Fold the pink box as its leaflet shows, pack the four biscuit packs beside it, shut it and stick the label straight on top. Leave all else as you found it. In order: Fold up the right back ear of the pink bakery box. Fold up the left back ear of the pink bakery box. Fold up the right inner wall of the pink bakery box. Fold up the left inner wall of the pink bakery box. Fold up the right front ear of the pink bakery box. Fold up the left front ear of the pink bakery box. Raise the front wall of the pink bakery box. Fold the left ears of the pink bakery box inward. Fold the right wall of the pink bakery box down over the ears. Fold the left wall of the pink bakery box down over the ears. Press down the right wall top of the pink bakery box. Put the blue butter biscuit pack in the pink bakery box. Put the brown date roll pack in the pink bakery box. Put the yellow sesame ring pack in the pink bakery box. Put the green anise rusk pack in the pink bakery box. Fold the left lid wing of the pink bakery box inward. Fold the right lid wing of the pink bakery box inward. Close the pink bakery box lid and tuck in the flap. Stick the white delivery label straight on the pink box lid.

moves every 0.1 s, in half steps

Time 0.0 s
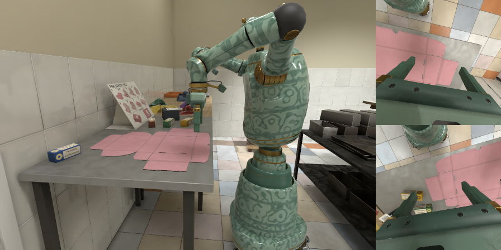C514 R517534528500600499486499401110e532472599 L510549437499600500487500401110e569466404

hold
hold
L498500501501500502500
L493500504503498505500
L485502506506496511500e506506494
R503498501 L480502509509494516500e509506495
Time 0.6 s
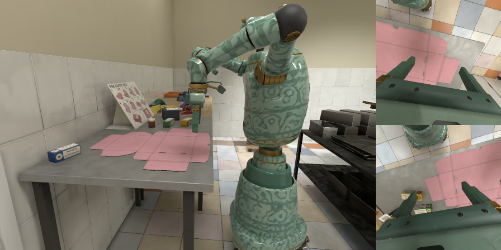C514 R516534528500600499486500401110e532472599 L507550437494600503489502401110e569467404

L474502512510494519500e510512493
L466502514512494523500e510518490
L459500517514494526500e512520489
L452494521517494532500e514522488
L448488526520494537500e516526487
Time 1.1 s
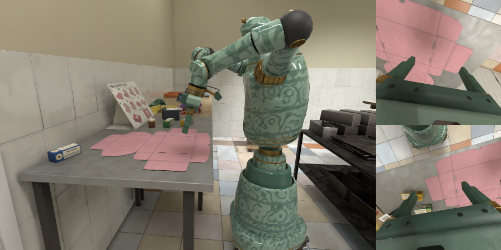C514 R517534528500600499486499401110e532472599 L497549442470594515492513401110e572471401

L440478528522496540500e517532484
L435470531525500546500e515536485
L428458532524504553500
L425442534522510558500
L428428534520514562500
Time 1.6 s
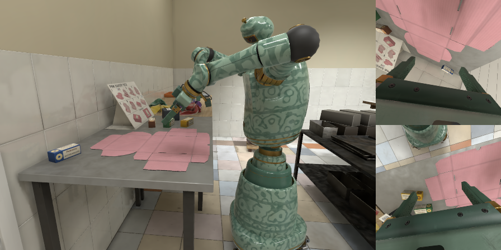C514 R517534528500600499486499401110e532472599 L478539450434566535478527406110e576481397

L434418533515518567500
L444410535507522569500
L455406538501526570500
L466406543498530572500
L479408550493534572500
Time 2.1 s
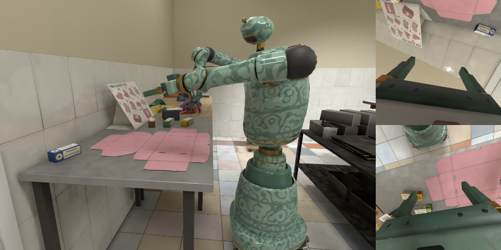C514 R517534528500600499486499401110e532472599 L466515461418517555445506417110e575493396

L495414557488536570500
L511424567483540570500
L526436577481544569500e462542509
L538452584476546565500e457536514
L549468587472548563500e452526517
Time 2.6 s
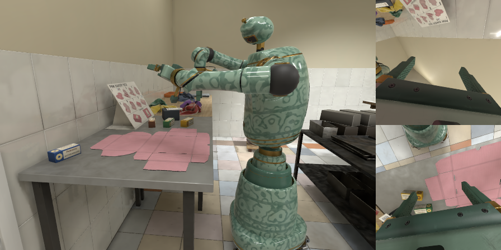C514 R517534528500600500486500401110e532472599 L472499481446487583430453447110e566504398

L558492587469550560500e451522519
L562510582465552557500e448514521
L562530573458552552500e445506525
L558544562454550550500e446500527
L552556549449548545500e447492528
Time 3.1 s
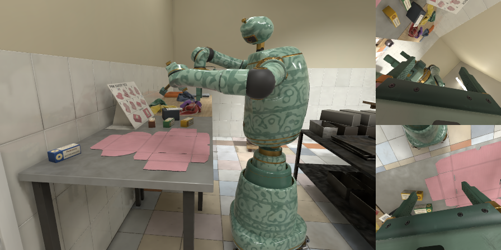C514 R517534528500600500486500401110e532472599 L486504499489502599448414496110e552507404

L542564536447546540500e449484528
L528570519445542537500e450478529
L515568503444538535500
L505564488442534531500
L495556478440528528500
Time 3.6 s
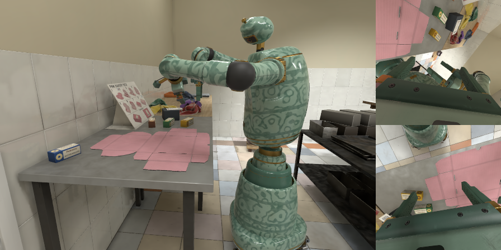C514 R517534528500600500486500401110e532472599 L493524502517557581491419559110e540502411

L483546468441522525500
L474536460443516524500
L469524455444512523500
L468512454448508521500
L467502452453504518500
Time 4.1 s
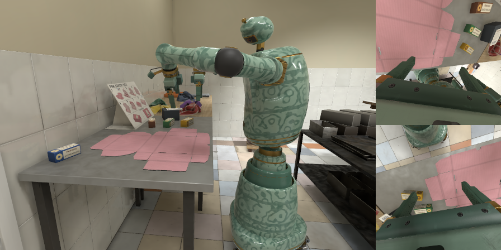C514 R517534528500600500486500401110e532472599 L486531492511589545512454588110e532492418

L468496454457502517500
L470488457460500515500
L472484461465498514500e488474520
L476482468471496513500e491480516
L480484472476496511500e493484513
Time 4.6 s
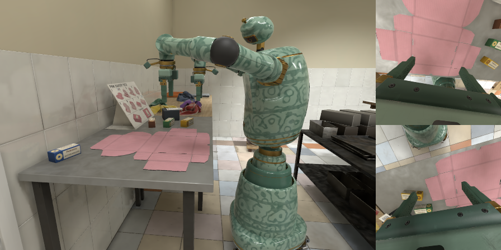C514 R517534528500600500486500401110e532472599 L477527480497599510515490598110e530484423

L485484476481496508500
L489488483487498505500
L493490492491500505500
L498496496
hold
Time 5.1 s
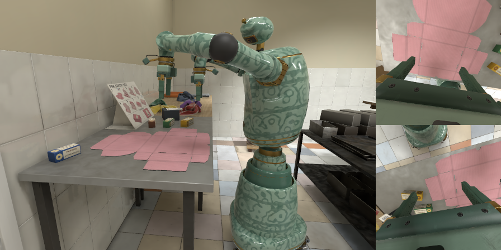C514 R517534528500600499486499401110e532472599 L475525477493600501514500599110e529481425

hold
hold
L503498501
hold
L503498501
L503496501
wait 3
B499502500
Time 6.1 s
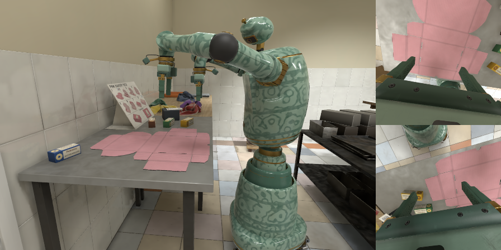C514 R517534528500600499486499401110e532472599 L475525477493600501514500599110e529481425

B498507500
B495514501
L503500496 B492522502
B489528502
B487534502
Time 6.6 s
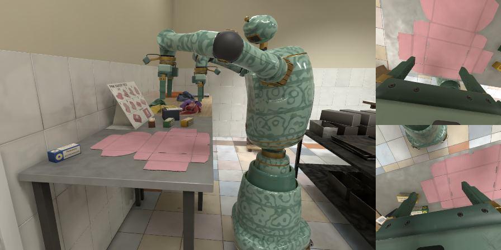C514 R519534519500600499487499401110e534472590 L478525467493600501513500599110e532481415

B486539503
B485543503
B484545503
B483545503
B483544504
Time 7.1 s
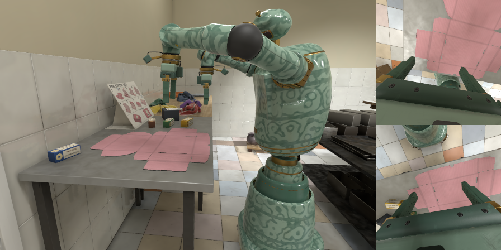C514 R524534494500600500488500401110e538472565 L483525442493600501512500599110e538481391

B485543504
B486539503
B487534502
B489529502
B492523502
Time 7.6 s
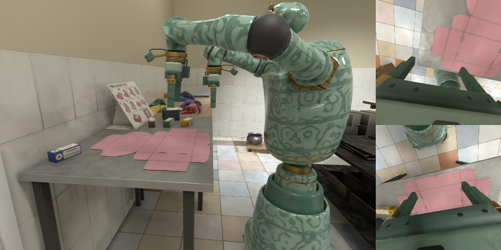C514 R529534474500600500489500401110e543472544 L489525422493600501511500599110e544481369

B495515501
hold
hold
hold
hold
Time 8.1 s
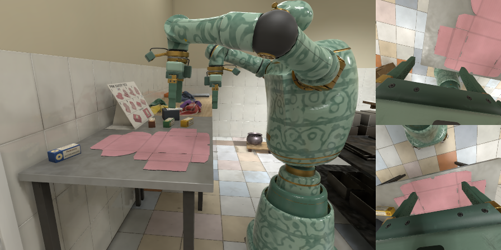C514 R530534469500600499489499401110e543472540 L490525417493600501511500599110e545481365

hold
hold
hold
R487492523498532501460 L498500505500500500460
R473484546499564503460 L493502508498500501460
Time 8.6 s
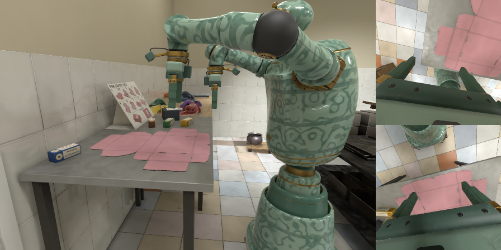C514 R529534470500600499480499402108e543472542 L490525417493600501511500599096e545481366

R466480559497576504460 L491502512498500501460
R468480558497576504460 L491502512498500501460
R467480556499576503460 L491500512500500500460
R467482556499576503461 L490502510500500500471
R468484558497576504500 L490502510498500501500
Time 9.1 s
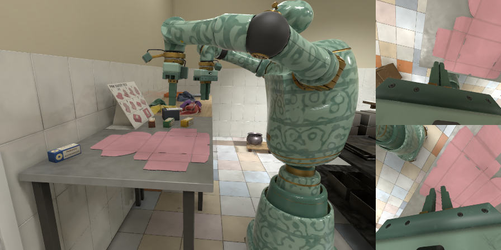C514 R519529486496600499421496439000e546470555 L487526420493600500511501599000e542481369

R468484558497576504500 L492502511
R468486558499576503500 L492500511498500501500
R467488556499576503500 L491500509
R467490556499576503500 L490502510497500499500
R468494558499576503500 L491502512
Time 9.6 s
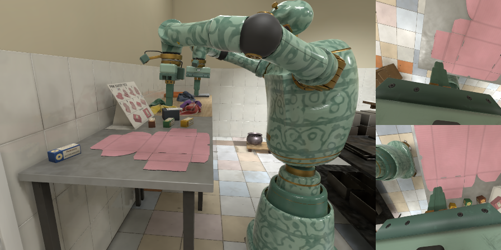C514 R511526499494600500400494498000e550471564 L484526422493600499511502599000e540480373

R468496558497576504500 L491500512
R468498558497576504500 L492500511
R470500557499576503500 L492502511498500501500
R470502557499576503500 L491502512
R467504556497576504500 L490502510
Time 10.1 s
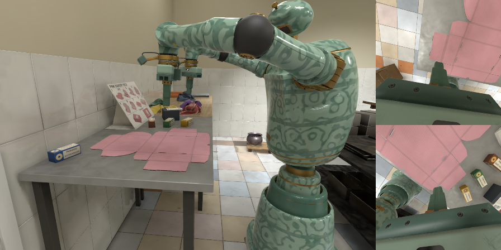C514 R502525515493600503423493564000e552473571 L482527425493600497511504599000e537480377

R467504556497576504500 L491502509
R470504557497576504500 L492502511498500501500
R470506557497576504500 L491500512
R468508558499576503500 L491500512498500501500
R470506555499572503500 L492502511
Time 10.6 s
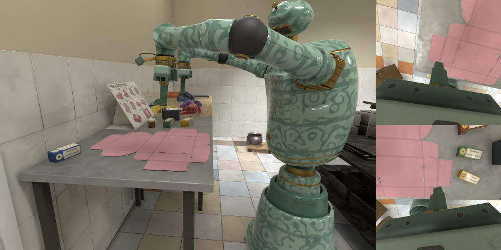C514 R492527532493600505491494599000e553476574 L479528429493600496511505599000e535480381

R481502533499546503500 L496502505
hold
R502498499
hold
hold
